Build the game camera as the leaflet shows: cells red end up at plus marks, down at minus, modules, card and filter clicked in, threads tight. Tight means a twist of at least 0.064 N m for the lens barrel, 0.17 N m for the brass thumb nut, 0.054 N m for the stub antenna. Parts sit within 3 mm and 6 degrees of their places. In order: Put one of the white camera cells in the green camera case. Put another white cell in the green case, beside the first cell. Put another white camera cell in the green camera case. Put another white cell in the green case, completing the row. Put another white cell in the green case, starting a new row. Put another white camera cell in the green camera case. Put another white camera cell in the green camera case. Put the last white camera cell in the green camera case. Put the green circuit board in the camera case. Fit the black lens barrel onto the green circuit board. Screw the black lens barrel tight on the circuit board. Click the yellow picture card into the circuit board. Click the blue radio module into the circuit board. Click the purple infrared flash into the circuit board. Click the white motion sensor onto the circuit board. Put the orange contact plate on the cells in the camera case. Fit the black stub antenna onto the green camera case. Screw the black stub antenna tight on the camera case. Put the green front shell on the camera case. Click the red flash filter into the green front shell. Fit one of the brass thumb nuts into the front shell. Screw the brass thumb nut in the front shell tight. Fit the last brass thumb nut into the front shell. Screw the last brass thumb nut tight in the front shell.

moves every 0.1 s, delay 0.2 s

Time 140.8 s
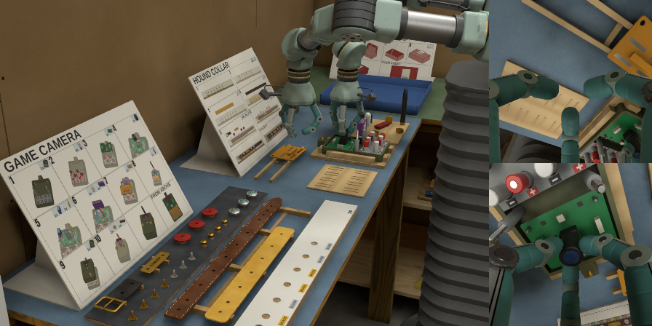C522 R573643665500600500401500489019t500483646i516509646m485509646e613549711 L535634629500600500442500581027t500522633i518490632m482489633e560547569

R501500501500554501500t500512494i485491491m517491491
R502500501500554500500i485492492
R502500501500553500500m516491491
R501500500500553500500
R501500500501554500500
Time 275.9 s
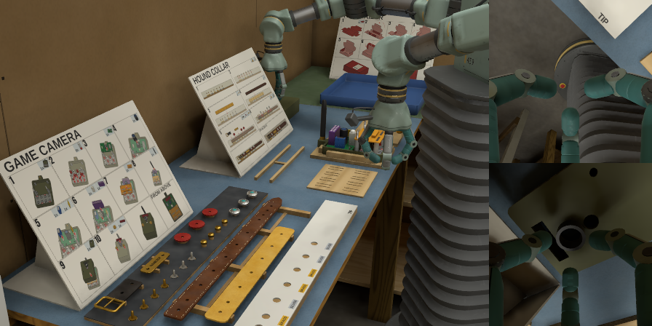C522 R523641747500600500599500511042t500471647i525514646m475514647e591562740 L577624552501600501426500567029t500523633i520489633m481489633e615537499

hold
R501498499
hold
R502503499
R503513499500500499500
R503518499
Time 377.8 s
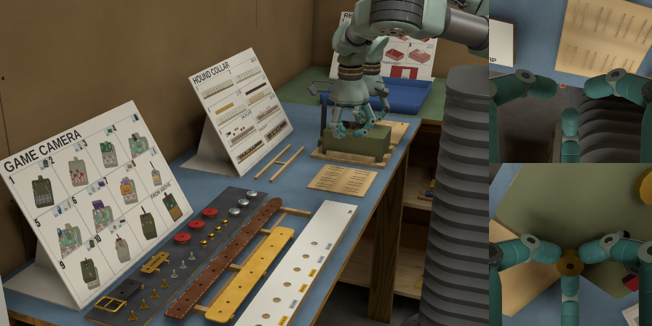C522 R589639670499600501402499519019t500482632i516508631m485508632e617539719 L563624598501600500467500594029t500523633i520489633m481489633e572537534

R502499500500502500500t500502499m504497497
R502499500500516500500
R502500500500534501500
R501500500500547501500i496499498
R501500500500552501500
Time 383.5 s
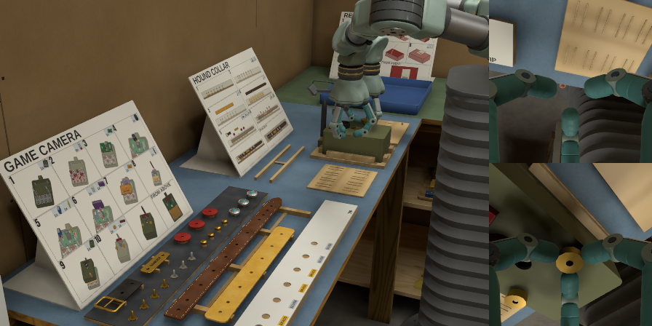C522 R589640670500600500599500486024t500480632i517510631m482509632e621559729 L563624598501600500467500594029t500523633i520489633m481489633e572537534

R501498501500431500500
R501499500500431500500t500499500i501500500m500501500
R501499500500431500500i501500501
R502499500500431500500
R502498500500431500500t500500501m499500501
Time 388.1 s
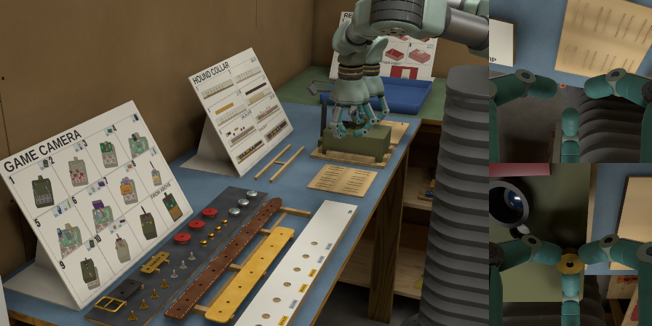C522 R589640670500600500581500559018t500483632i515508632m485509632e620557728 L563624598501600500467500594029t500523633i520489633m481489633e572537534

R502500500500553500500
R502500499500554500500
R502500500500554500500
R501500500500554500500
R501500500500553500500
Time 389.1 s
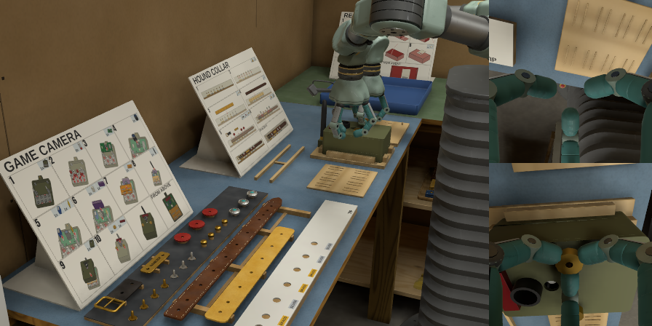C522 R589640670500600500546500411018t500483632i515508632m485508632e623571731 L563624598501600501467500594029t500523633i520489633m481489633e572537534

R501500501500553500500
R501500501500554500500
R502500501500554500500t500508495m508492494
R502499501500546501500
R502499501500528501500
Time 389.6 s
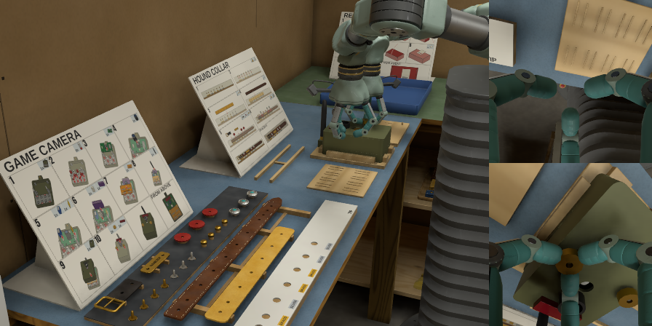C522 R589640670500600500475500403018t500483632i514508632m485508632e624579731 L563624598501600501467500594029t500523633i520489633m481489633e572537534

R501499501500512500500
hold
hold
hold
Rt500504497i495496496m505496497
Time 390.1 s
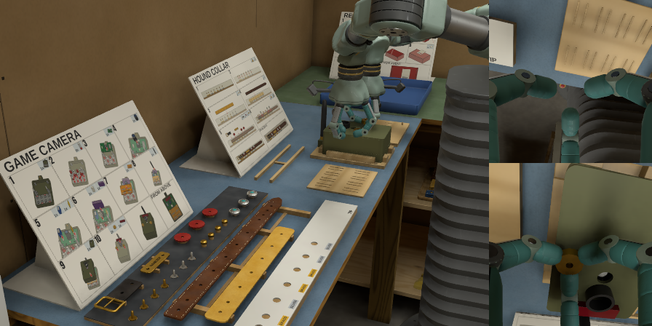C522 R589640670500600500431500427018t500483632i514508632m484508632e624583731 L563624598501600501467500594029t500523633i520489633m481489633e572537534

R502499501500498501500t500501500i499500500m501499500
R502499501500493501500t500499500i501501500m499501500
R502499501500484500500t500497500i502501500m498501500
R501499500500466500500
R501498500500449500500
R500497500500437500500
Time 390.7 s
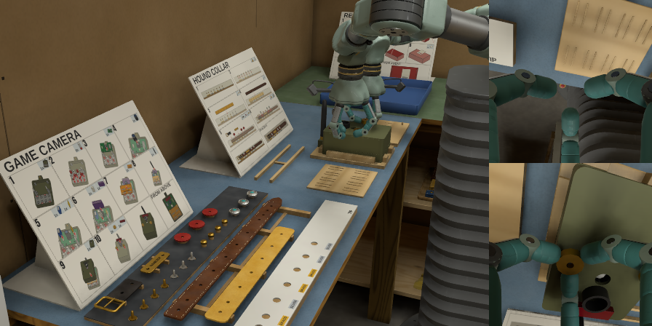C522 R589640670499600500441500419023t500481632i516510632m482509632e624582731 L563624598501600501467500594029t500523633i520489633m481489633e572537534

R501497500500433500500i501501500
R501498500500432500500
R501498500500432500500
R501498500500431500500
R501499500500431500500
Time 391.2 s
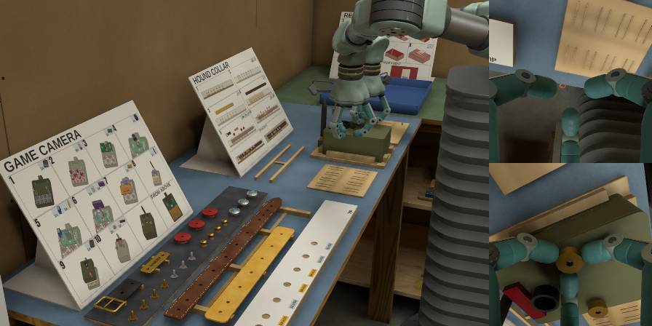C522 R589640670499600500532500405025t500479632i517510632m482509632e623574731 L563624598501600500467500594029t500523633i520489633m481489633e572537534

R501499500500431500500m500501500
R501499500500432500500i501500500
R501498500500432500500t500500501
R502499500500432500500i501500501
R502499500500432500500
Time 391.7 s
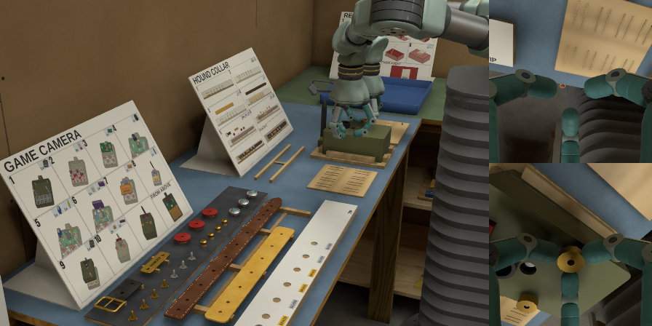C522 R589640670500600500598500480025t500479632i518510632m482510632e621565730 L563624598501600500467500594029t500523633i520489633m481489633e572537534

R501499500500432501500
R501498501500431500500t500499500
R501498501500431500500
R502498501500432500500
R502499500500432500500e497483493
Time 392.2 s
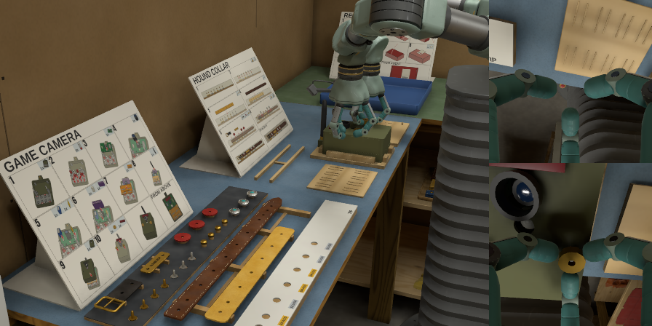C522 R589640670500600500566500575026t500479633i519511633m482510632e620557728 L563624598501600500467500594029t500523633i520489633m481489633e572537534

R501499500500432500500
R501499500500431500500
R501499500500432500500
R501498500500431500500
R502499500500432500500
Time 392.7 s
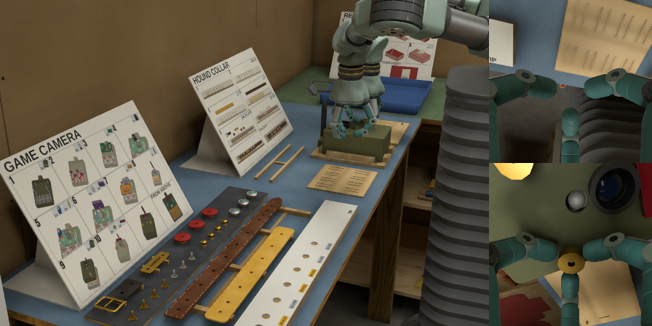C522 R589640670500600501468499595027t500478633i519511633m482510632e619550725 L563624598501600500467500594029t500523633i520489633m481489633e572537534

R501499501500431500500
R502499500500432500500
R501499500500431500500
R501498500500432500500
R502499501500435500500t500504500i496498500m503498500
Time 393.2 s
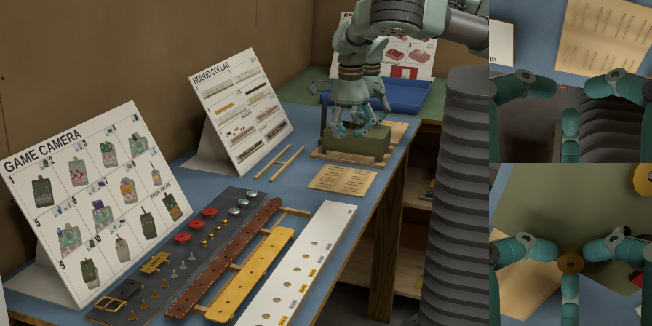C522 R589640670499600501402499520027t500478633i519511633m482510632e618544722 L563624598501600500467500594029t500523633i520489633m481489633e572537534

R501498501500451500500t500505500i495498500m504498500
R502499500500469500500t500505500i495498500
R501499500500485500500t500499500i495497500m500501500
Rt500501498i497498497m504499498
Rt500505496i493495494m508497495
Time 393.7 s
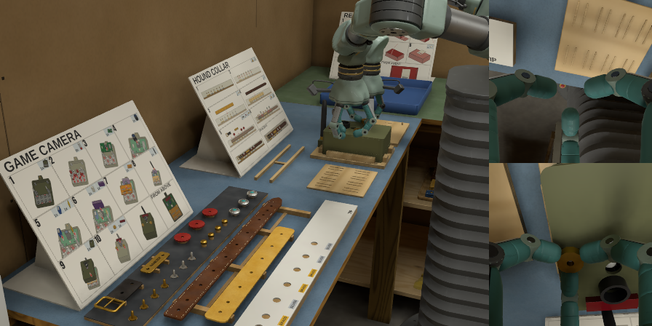C522 R589640670499600500415500447021t500482633i515509633m483509633e618540720 L563624598501600500467500594029t500523633i520489633m481489633e572537534

Rt500507496i493495493m510495494
Rt500506497i493495495
R502498500500503501500m508496495
R502499500500518501500
R502499500500536500500
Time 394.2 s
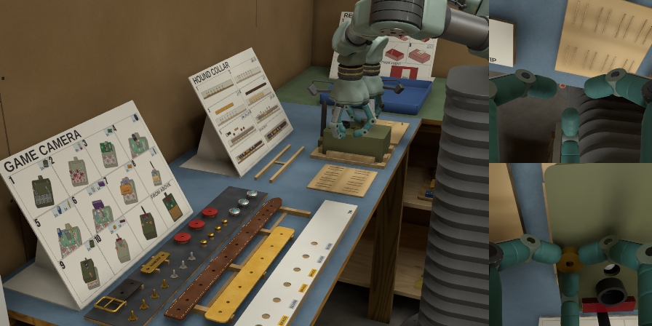C522 R589640670500600500417500444019t500482632i514509632m484508632e617540720 L563624598501600500467500594029t500523633i520489633m481489633e572537534

R502500500500549500500
R502500500500553500500
R502500500500553500500t500506497i492495495m509495495
R502500500500553500500i490495494m510494494
R502500500500554500500t500507496i489494493m511493493
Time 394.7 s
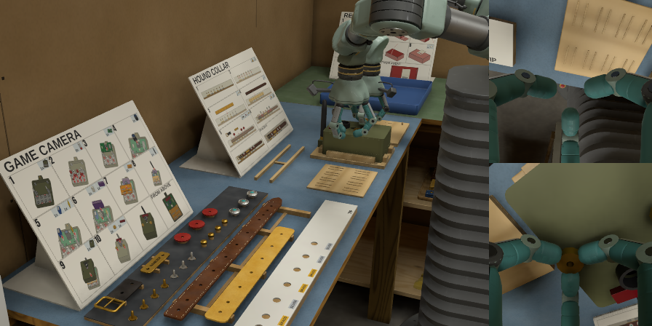C522 R589640670499600501400499500019t500482632i515508632m484509632e618543721 L563624598501600500467500594029t500523633i520489633m481489633e572537534

R502500500500554501500
R502500500500554501500
R502500500500554501500
R501500500500554500500
R501500500499554500500
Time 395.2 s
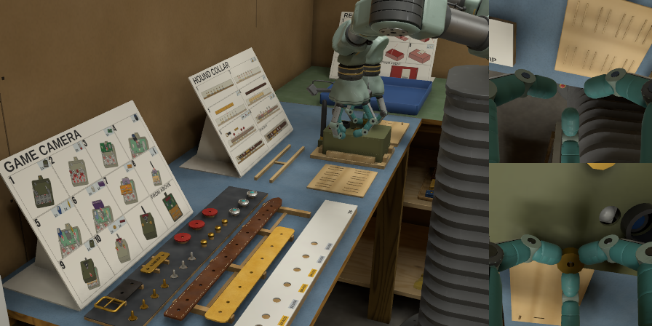C522 R589640670500600501431499573019t500482632i515508632m485509632e618547724 L563624598501600500467500594029t500523633i520489633m481489633e572537534

R502500500499553500500
R502500500500553500500
R502500499500553500500
R501500499500554500500
R501500500500554500500
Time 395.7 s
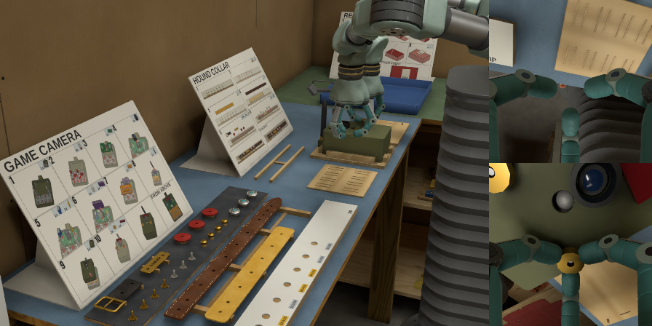C522 R589640670500600500506500600019t500482632i515508632m485509632e619552726 L563624598501600500467500594029t500523633i520489633m481489633e572537534

R501499500500554500500
R501500500500554500500
R501500500500553500500m509492493
R502500500500553500500
R502500500500553500500
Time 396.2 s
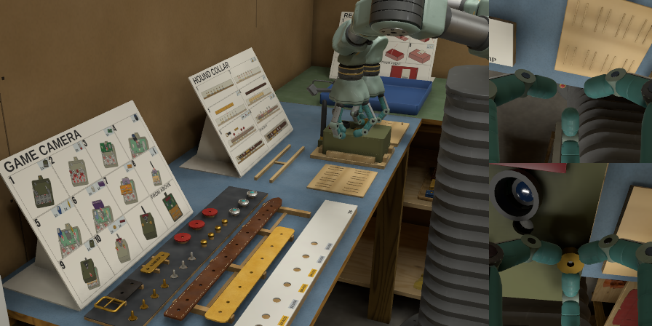C522 R589640670500600500578500563019t500482632i515508632m485509632e620558729 L563624598501600500467500594029t500523633i520489633m481489633e572537534

R501500499500554500500
R501500499500554500500
R501500499500554500500
R501499500500553500500
R501499500500553500500
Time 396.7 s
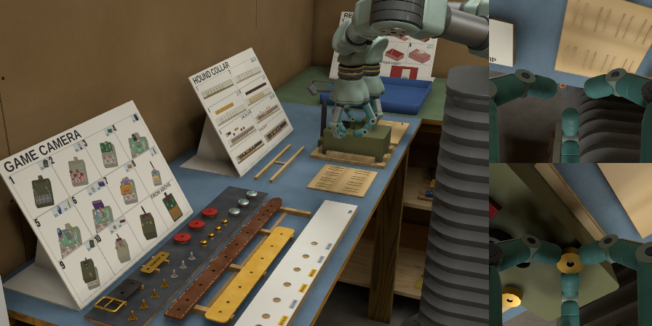C522 R589640670500600499599500486019t500482632i515508632m484508632e621565730 L563624598501600500467500594029t500523633i520489633m481489633e572537534

R501500500500554500500
R501500500500554500500
R501500500500554500500
R501500500500553500500
R501499500500553500500
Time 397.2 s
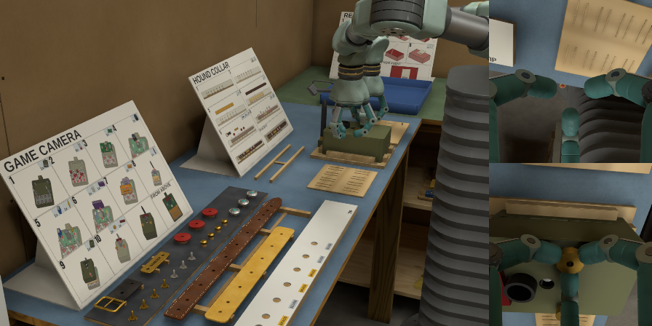C522 R589640670499600500564500423019t500482632i514508632m484508632e623572731 L563624598501600500467500594029t500523633i520489633m481489633e572537534

R501500500500554500500
R501500500500554500500
R501500500500554500500t500506497i490495494m509494494
R502500500499553500500t500507496i489494493m510493493
R502499500499551500500
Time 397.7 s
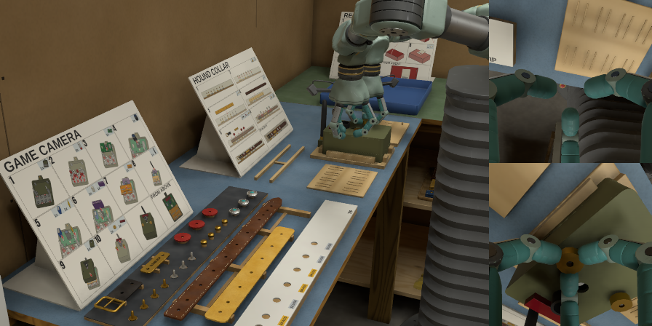C522 R589640670499600500488500401019t500482632i514508632m484508632e624579731 L563624598501600501467500594029t500523633i520489633m481489633e572537534

R502499500500536500500
R502499500500519500500
hold
Rt500505498i493496495m507495496
Ri492496495m507495495
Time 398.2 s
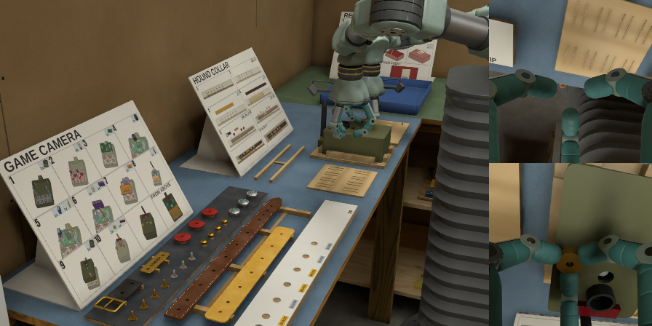C522 R589640670499600500430500428019t500482632i514508632m484508632e625586730 L563624598501600500467500594029t500523633i520489633m481489633e572537534

Ri493496496m507496496
R502500500500499500500t500502499i497498498m503498498
R502500500500498500500t500499500i501500500m500501500
R502499500500493500500t500498500i502501500m499501500
R501499501500486500500t500497500i502501500m498501500
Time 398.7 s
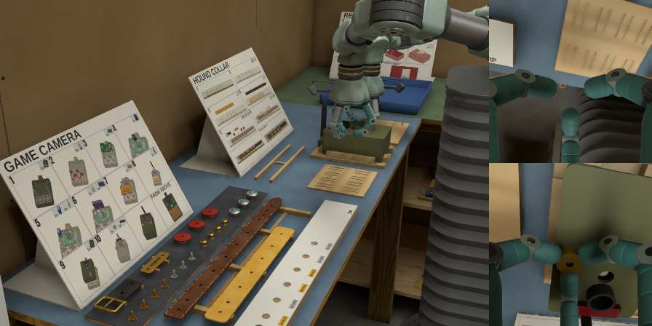C522 R589640670499600500430500428020t500482632i514508632m483508632e625586730 L563624598501600500467500594029t500523633i520489633m481489633e572537534

R501499501500469500500
R501498501500451501500t500499500
R501498500500438501500
R501497500500433500500
R501498500500432500500i501501500
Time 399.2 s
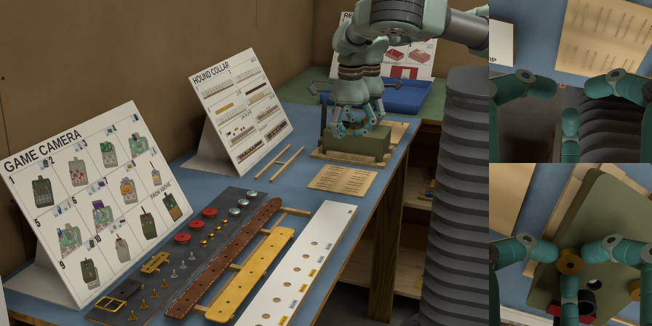C522 R589640670499600500467500406025t500479632i517510632m481509632e624583731 L563624598501600500467500594029t500523633i520489633m481489633e572537534

R501498500500432500500i502501500m500501500
R501499500500432500500
R501499500500432500500
R501499501500432500500
R501498501500432500500
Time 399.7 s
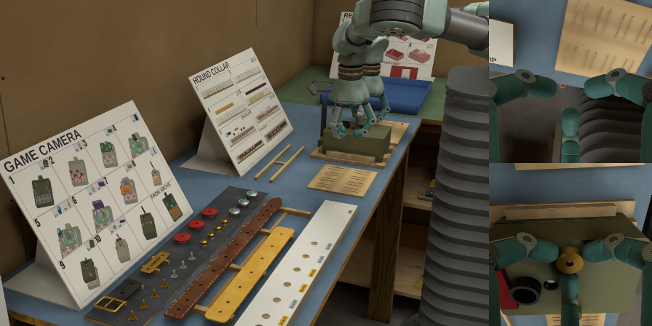C522 R589640670500600500556500417026t500479632i518511632m481510632e623573731 L563624598501600500467500594029t500523633i520489633m481489633e572537534

R501498500500432500500
R501498500500432500500
R501499500500432500500
R502499500500432501500
R502499500500432500500
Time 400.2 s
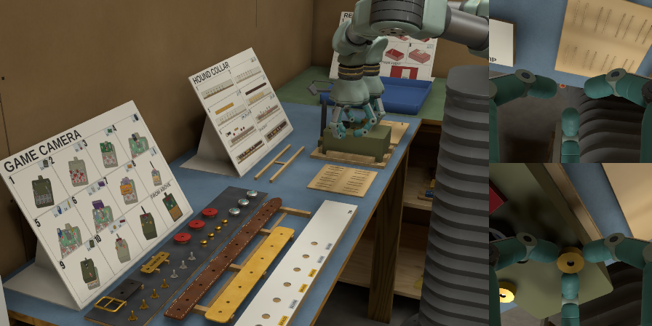C522 R589640670500600500599500517027t500479632i519511632m481510632e621564730 L563624598501600500467500594029t500523633i520489633m481489633e572537534

R502498500500432500500
R501498500500432500500
R501499500500432500500
R501499500500432500500
R501499500500432500500
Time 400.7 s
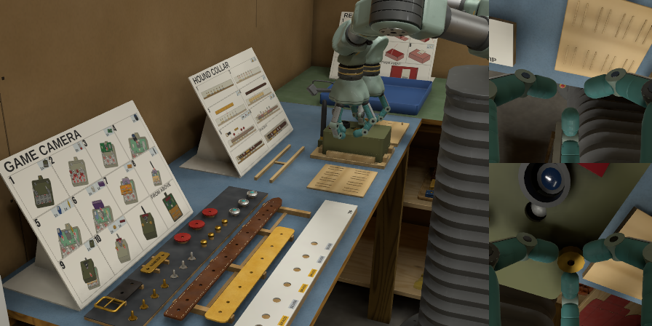C522 R589640670500600501536499593027t500479632i519511632m481510632e620556728 L563624598501600500467500594029t500523633i520489633m481489633e572537534

R501499501500432500500
R501499501500432500500
R502499501500432500500
R502498500500432500500
R502498500500432500500
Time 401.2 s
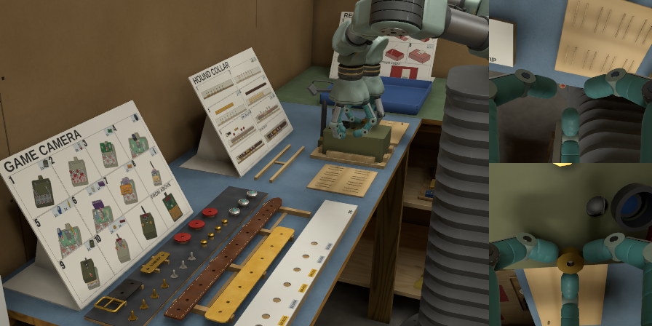C522 R589640670500600501438499578027t500479632i519511632m481510632e619550725 L563624598501600500467500594029t500523633i520489633m481489633e572537534

R501498500500432500500
R501499500500431500500
R501499501500433500500t500503500i497498500m503499500
R501499500500449500500t500505500i496498500m504498500
R501499500500468500500i496498500
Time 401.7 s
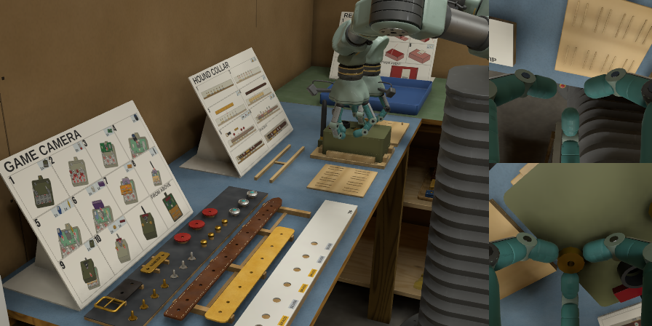C522 R589640670499600500401499485027t500479632i519511632m481510632e618544722 L563624598501600500467500594029t500523633i520489633m481489633e572537534

R501499500500485500500t500499500i499500500m504498500
Rt500501499i497498498m504499498
Rt500505497i493495495m508496495
Rt500506496i492495494m508496494
Ri493496495m507497495
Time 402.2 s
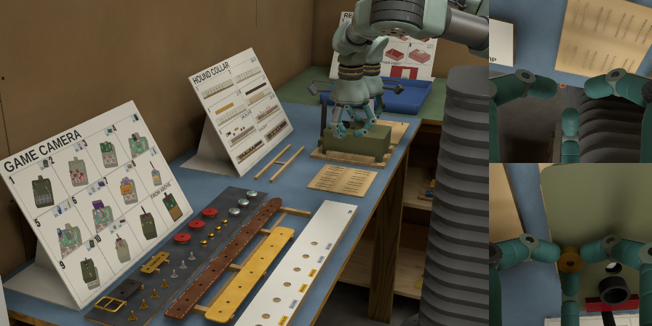C522 R589640670499600500414500448020t500481632i516509632m484508632e618542721 L563624598501600500467500594029t500523633i520489633m481489633e572537534

R502498500500502500500t500505497
R502499500500516500500
R501499500500534500500i493496495m508496495
R501499500500547500500t500505497i492496495
R501500501500552501500
R502500501500553501500t500506497m508495495
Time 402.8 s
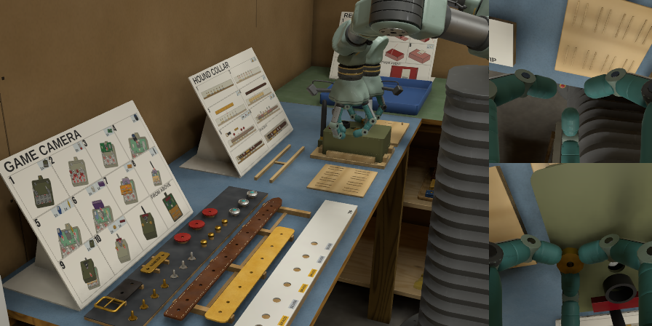C522 R589640670500600500407500464019t500482631i515508632m485509632e618543722 L563624598501600500467500594029t500523633i520489633m481489633e572537534

R502501500500554500500i491496495
R502500500500554500500t500507496i489495493m509494493
R501500500500554500500
R501500501500554500500
R502500501500554500500
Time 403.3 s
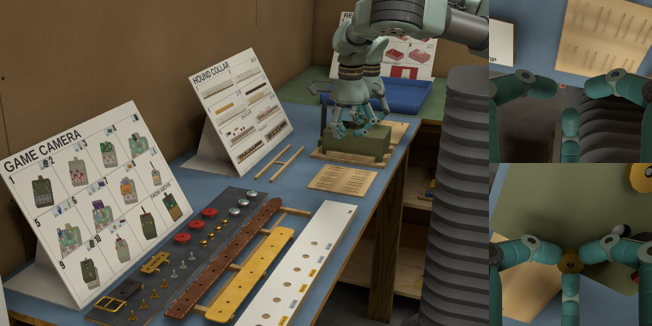C522 R589640670499600501406499535019t500482631i515508632m485509632e618547724 L563624598501600501467500594029t500523633i520489633m481489633e572537534

R502500501500554500500
R502500501500553500500
R502500500500553500500
R502500500500553500500
R502500500500554500500
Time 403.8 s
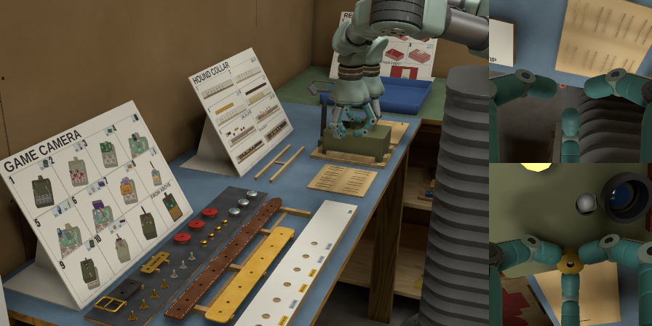C522 R589641670500600501469499595019t500483631i515508632m485509631e619552726 L563624598501600501467500594029t500523633i520489633m481489633e572537534

R502500500500554500500
R502500500500554500500
R502499500500554500500
R502499500500553500500
R502500500500553500500
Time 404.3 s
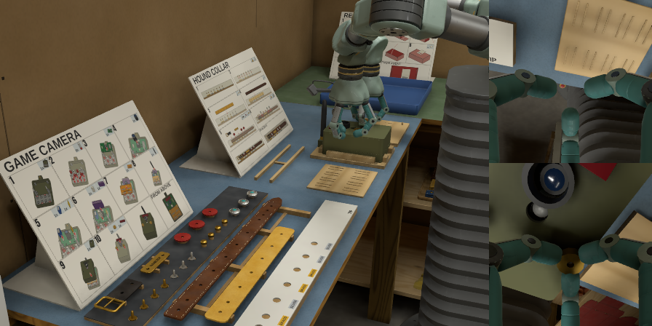C522 R589641670500600500548500587019t500483631i515508632m485509631e620558728 L563624598501600500467500594029t500523633i520489633m481489633e572537534

R502500500500553500500
R502500500500554500500
R502500500500554500500
R502500500500554500500
R502500500500553500500
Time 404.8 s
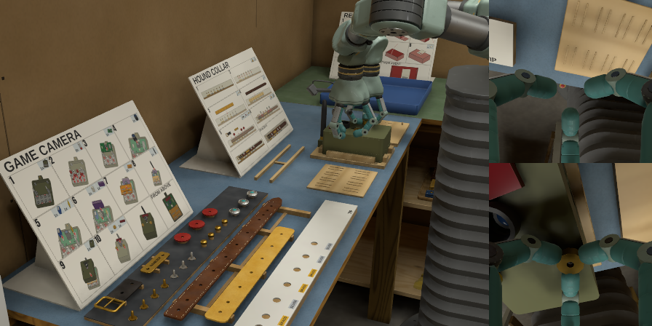C522 R589641670500600500595500532019t500482631i515508632m485509631e621564730 L563624598501600500467500594029t500523633i520489633m481489633e572537534

R502500500500553500500i490496494m509493493
R501500500500554500500
R501499500500554500500
R501500500500554501500
R501500500500553501500
